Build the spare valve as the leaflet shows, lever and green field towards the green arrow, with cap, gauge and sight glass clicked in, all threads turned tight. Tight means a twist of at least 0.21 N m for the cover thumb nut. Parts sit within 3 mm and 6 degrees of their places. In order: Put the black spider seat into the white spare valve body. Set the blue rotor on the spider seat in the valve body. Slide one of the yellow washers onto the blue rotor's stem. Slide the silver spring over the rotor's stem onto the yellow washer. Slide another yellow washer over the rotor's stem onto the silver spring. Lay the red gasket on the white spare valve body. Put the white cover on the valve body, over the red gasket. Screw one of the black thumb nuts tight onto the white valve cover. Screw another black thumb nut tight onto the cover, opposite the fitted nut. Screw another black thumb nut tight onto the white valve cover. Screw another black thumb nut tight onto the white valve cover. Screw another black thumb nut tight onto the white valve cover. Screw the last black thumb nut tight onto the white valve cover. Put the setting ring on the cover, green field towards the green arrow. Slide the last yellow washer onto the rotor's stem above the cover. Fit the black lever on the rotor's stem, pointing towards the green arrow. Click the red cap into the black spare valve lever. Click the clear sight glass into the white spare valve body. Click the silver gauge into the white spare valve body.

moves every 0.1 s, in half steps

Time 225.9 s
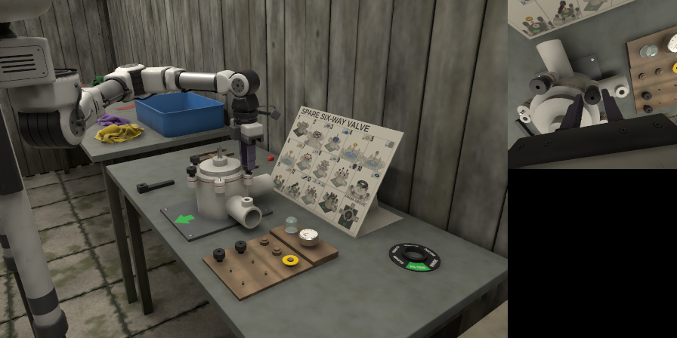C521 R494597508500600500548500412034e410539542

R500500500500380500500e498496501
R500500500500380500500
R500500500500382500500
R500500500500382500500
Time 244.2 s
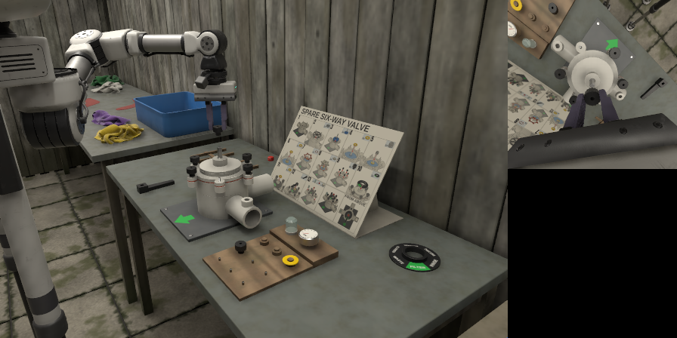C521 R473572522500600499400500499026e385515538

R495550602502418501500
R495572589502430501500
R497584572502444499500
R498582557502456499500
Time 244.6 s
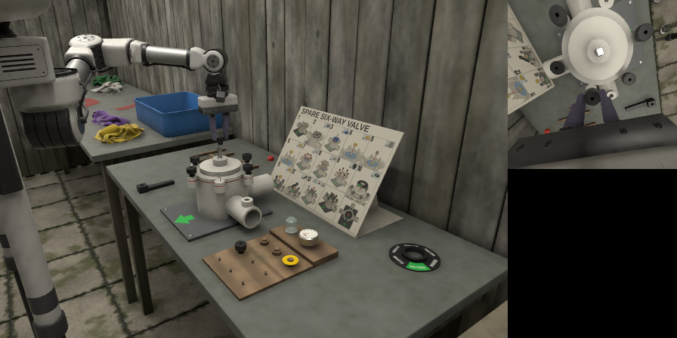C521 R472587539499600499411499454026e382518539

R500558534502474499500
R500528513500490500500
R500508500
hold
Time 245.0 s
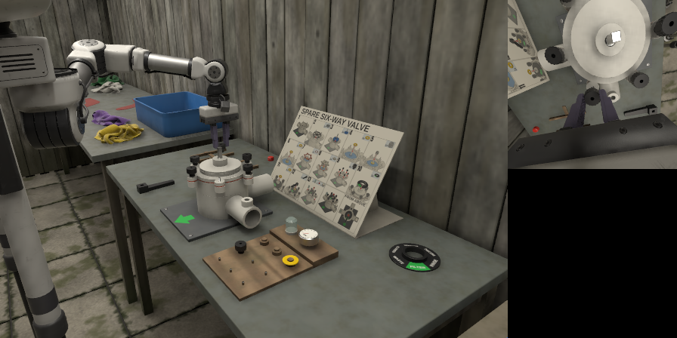C521 R472592542500600499415499447026e383521540

hold
hold
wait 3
R500504500502484499500e496504501
R499510498501468498500
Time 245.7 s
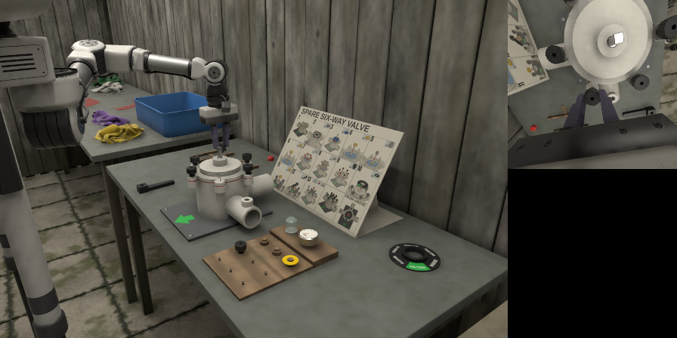C521 R472593542500600500419500441026e383521540

R499512498499460498500
R500512500500460500500
R502510499500460500500
R500510500500460500500
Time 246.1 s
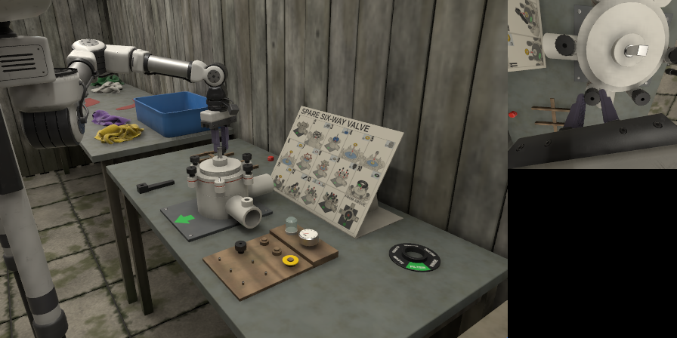C521 R472595542500600500439500421026e383521540

R500508500500460500500
R500508500500460500500
R500508500500462500500
R500508500500464500500
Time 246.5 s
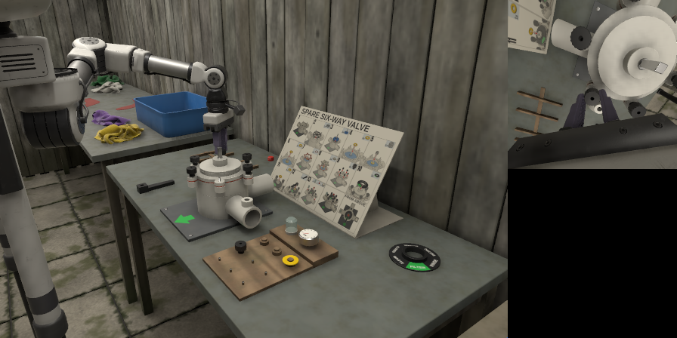C521 R472597542501600500462500407026e383520539

R500506500500476500500
hold
hold
R500504500500540500500
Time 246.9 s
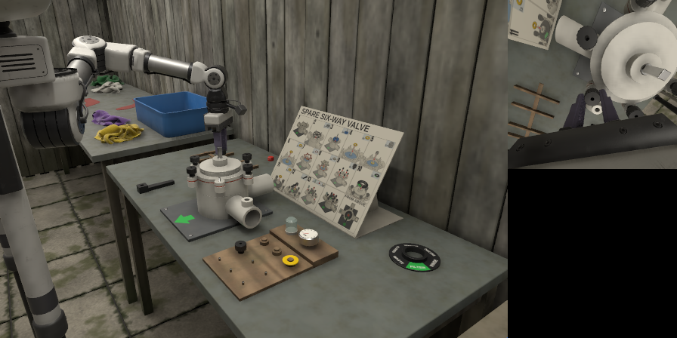C521 R472597542501600500467501406026e383519539

R500504500500582500500
R500502500500608500500
R500502500500612500500
R501502502500614500500e496530507
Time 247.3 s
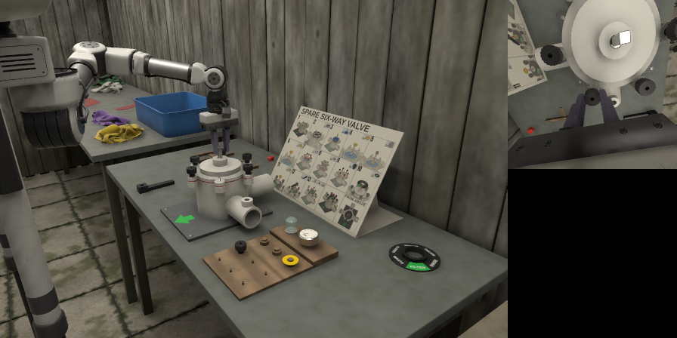C521 R472597542500600500413500451026e383523540

R501502502500614500500
R501502502502614499500
R501502502502612499500
R501502502502612499500
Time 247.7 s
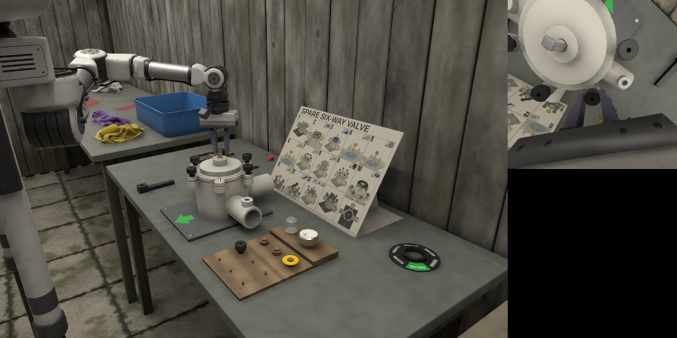C521 R472597542500600500404500527026e382527541

R501502502502612499500
R502502501502612499500
R502502501500612500500
R502502501500614500500
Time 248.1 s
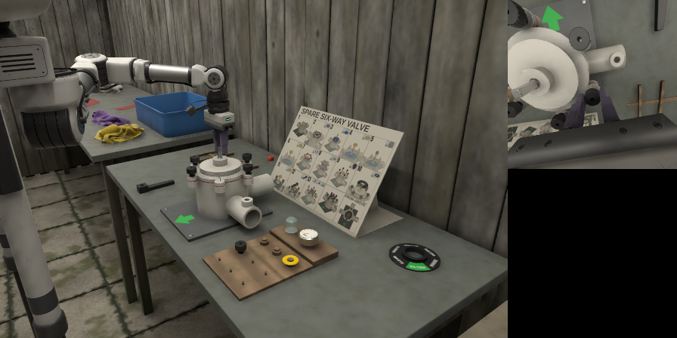C521 R472597542500600500451500587026e382530542

R502502501502614499500
R502502501499612498500
R502502501499612498500
R502502501502612499500
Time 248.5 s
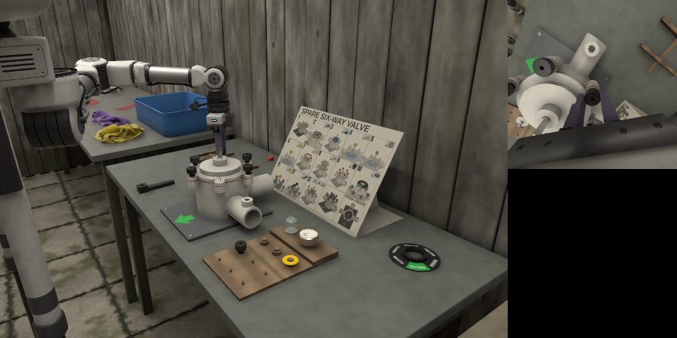C521 R472597542500600500527500596026e382533542

R502502499501612498500
R502502499499612498500
R502502499500612500500
R502502499502612499500
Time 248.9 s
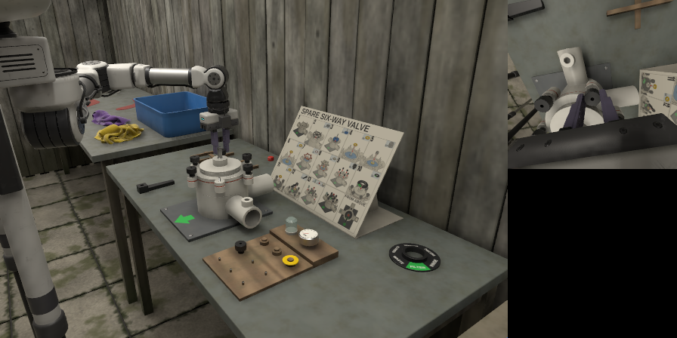C521 R472597542500600500581500558026e382536543

R502502499500614500500
R502502499500614500500
R502502499499612498500
R500502500499612498500
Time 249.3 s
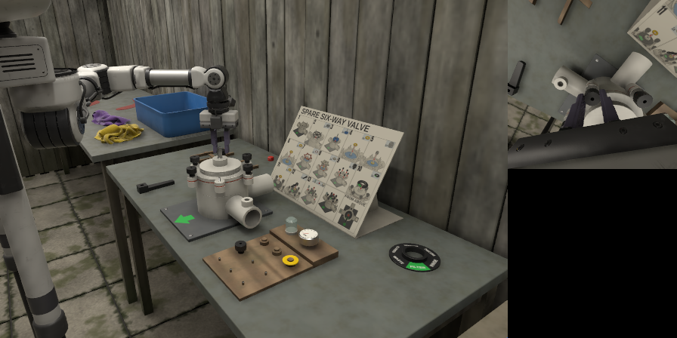C521 R472597542500600500599500484026e382538543

R500502500499612498500e496518501
R500502500500612500500
R500502500500610500510
R500500500499610498508
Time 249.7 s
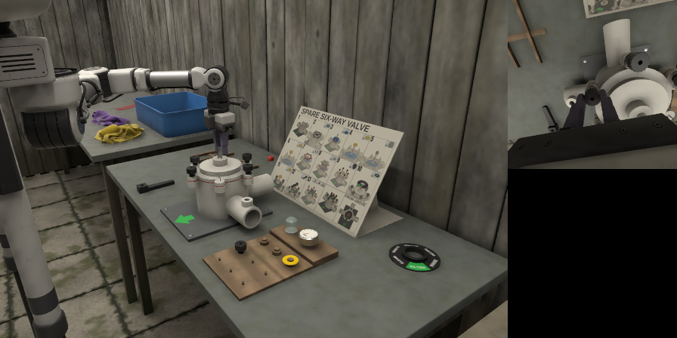C521 R472597542500600500550500414026e382540543

R500500500499596498500
R500500500500522500500
R500500500500440500500
R500500500500392500500
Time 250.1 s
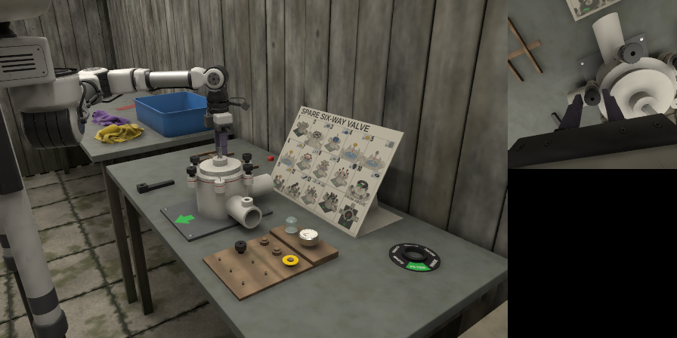C521 R472597542500600500542500409036e382540543

R500500500500380500500e500498500
R500500500500380500500
R502500499500382500500
R500500500500382500500
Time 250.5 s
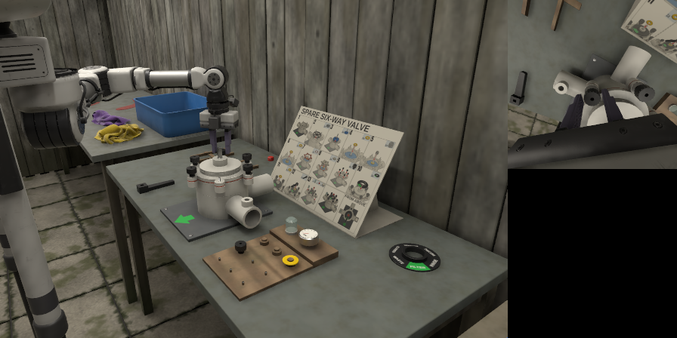C521 R472597542500600500595500470034e382539543

R500500500500380500500
R500500500500380500500
R500500500500382500500
R500500500499382498500
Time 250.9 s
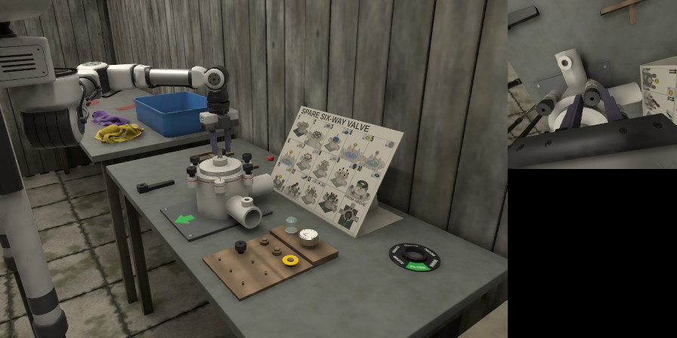C521 R472597542500600501581500559034e382536543

R500500500499380498500
R500500500498380501500
R500500500498382501500e502494499
R500500500500382500500
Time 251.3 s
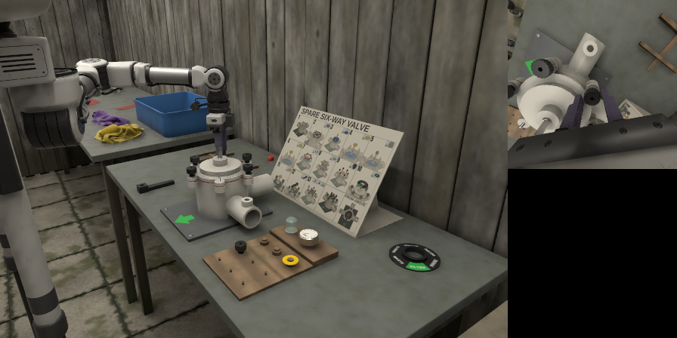C521 R472597542500600500510500599034e382534542

R500500500500382500500
R500500500500380500500
R500500500500380500500
R500500500500382500500
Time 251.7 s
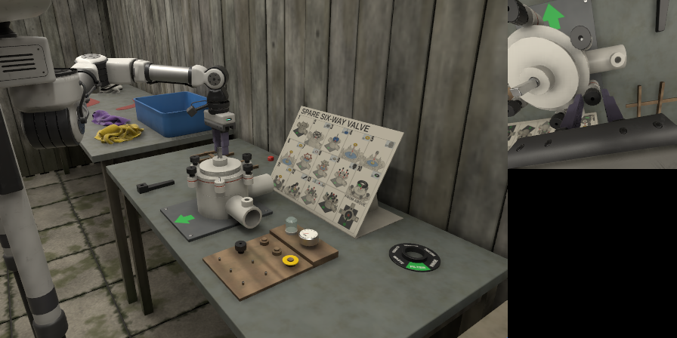C521 R472597542500600500433500574034e382531542

R500500500500382500500
R500500500500380500500e501488498
R500500500500380500500
R500500500500382500500
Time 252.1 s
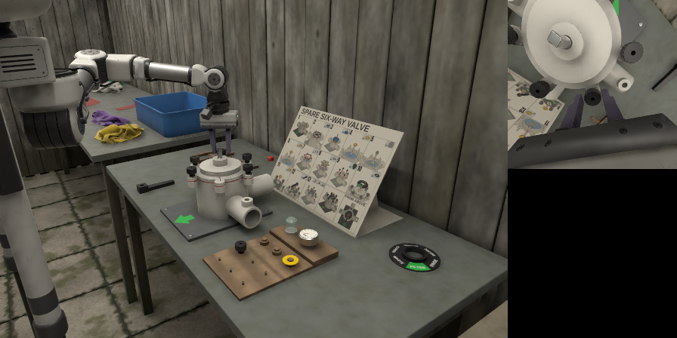C521 R472597542500600500400500500034e382528541

R500500500500382500500
R500500500500382500500
R500500500500380500482
R500500500500380500500
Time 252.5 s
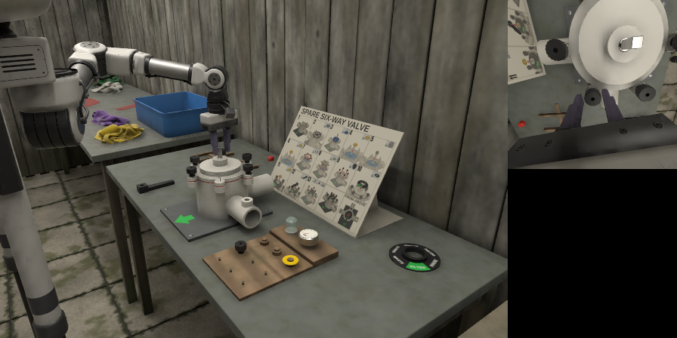C521 R472597542500600501433500426034e383523540

R500500500498388501500e503482495
R500500500500428500500
R500500500500470500500
hold
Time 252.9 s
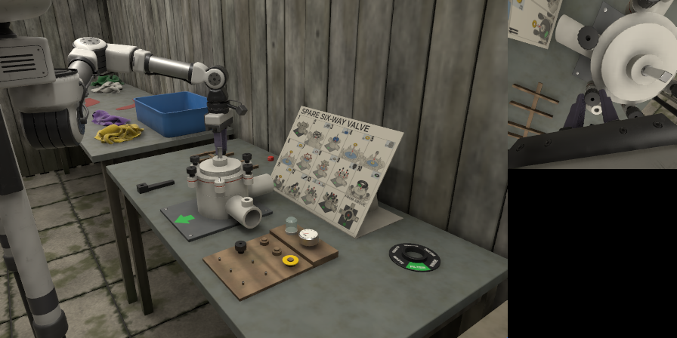C521 R472597542500600500470500405026e384520539

hold
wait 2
R500500500500548500500
R500500500500594500500
R500500500500618500500
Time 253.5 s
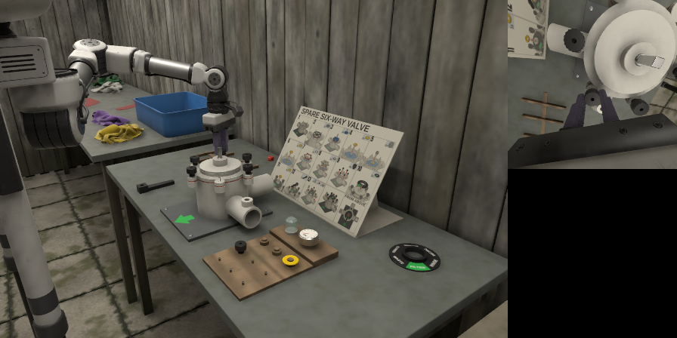C521 R472597542500600500442500418026e383522540

R500500500500618500500
R501500502500618500500
R501500502500618500500
R501500502500620500500
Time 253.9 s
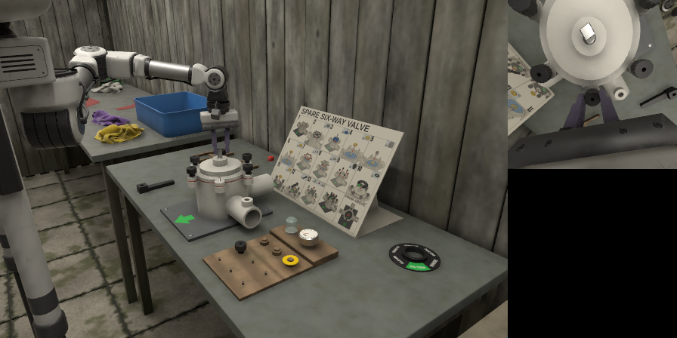C521 R472597541500600500401500487026e383526541

R501500502499620498500
R501500502499618498500
R501500502502618499500
R502500501502620499500
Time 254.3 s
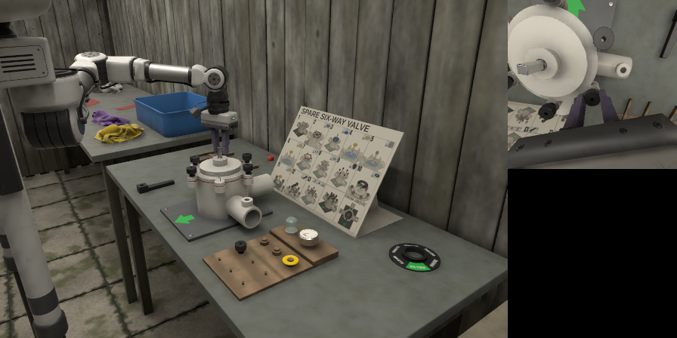C521 R472597542500600500424500565026e382530542

R502500501501620498500
R502500501499618498500
R502500501500618500500
R502500501500620500500
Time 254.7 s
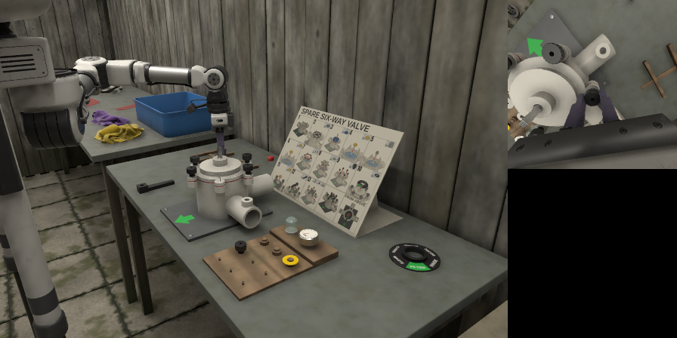C521 R472597542500600500497500600026e382533542

R502500501499620498500
R502500499499620498500
R502500499500618500500
R502500499500618500500
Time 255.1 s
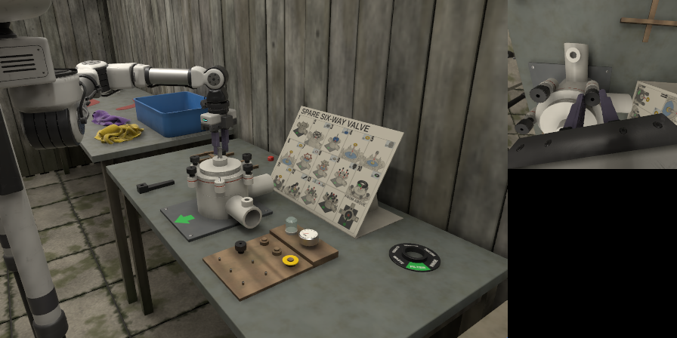C521 R472597542500600500572500569026e382536543

R502500499499620498500
R502500499499620498500
R502498499500620500500
R502498499502618499500
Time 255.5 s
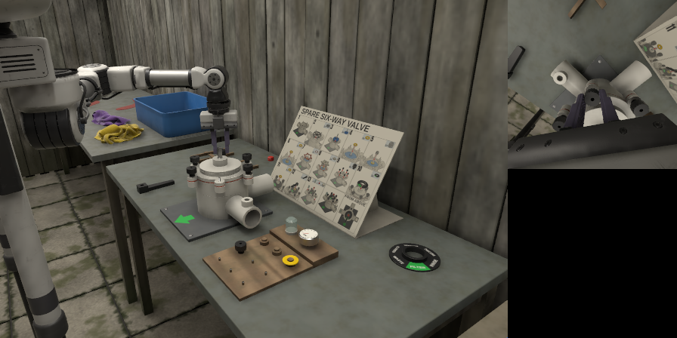C521 R472597542500600500600500492026e382538543

R500498500501618498500
R500498500500620500500
R500498500500620500510
R500498500500620500508
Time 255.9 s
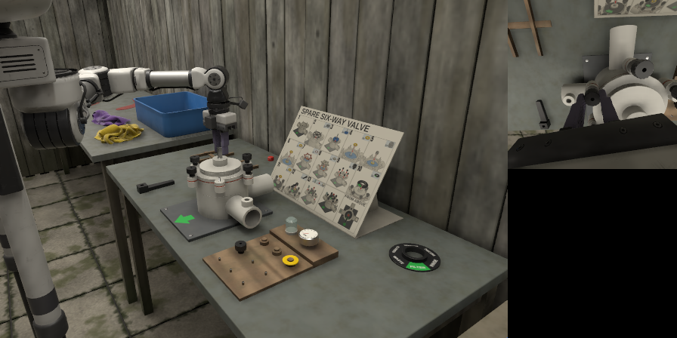C521 R472597542500600500561500421026e382540543

R500498500500604500500
R500498500500526500500e498508501
R500500500500440500500
R500502500500392500500
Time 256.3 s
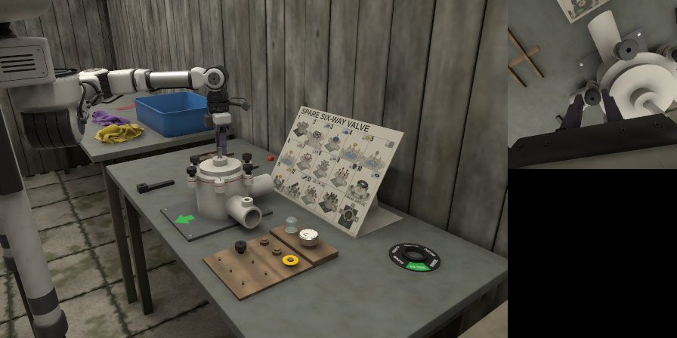C521 R472597542500600500542500409034e382541543

R500502500500382500500
R499500498500380500500
R500500500500380500500
R500500500500382500500e500496500
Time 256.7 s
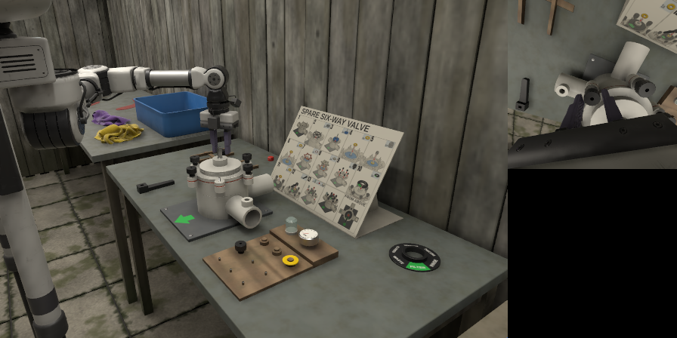C521 R472597542500600500595500470034e382538543

R500500500500382500500
R500500500499380498500
R500500500499380498500
R500500500500382500500
